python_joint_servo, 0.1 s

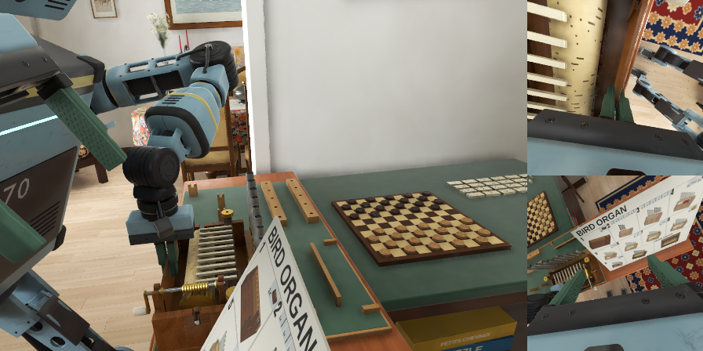R joints 130 73 -64 134 -82 96 -118, 402 -294 365, 49 11 -87, 3 -99 -11, 110. L joints 127 10 -117 122 -94 63 33, 324 18 64, 0 0 -100, -98 -21 0, 4. Torso joints 411. Base. Camera 561 -511 453, -8 93 -36, 100 7 -5
right.servo_j([2.276, 1.279, -1.125, 2.341, -1.440, 1.667, -2.051])
right.gripper.move(0.110)
left.servo_j([2.214, 0.179, -2.040, 2.133, -1.648, 1.103, 0.568])
left.gripper.move(0.004)
torso.move(0.411)
base.move(0.000, 0.000, 0.000)

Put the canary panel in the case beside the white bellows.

right.servo_j([2.278, 1.279, -1.123, 2.340, -1.438, 1.669, -2.052])
left.servo_j([2.218, 0.170, -2.056, 2.129, -1.653, 1.088, 0.572])
left.gripper.move(0.000)
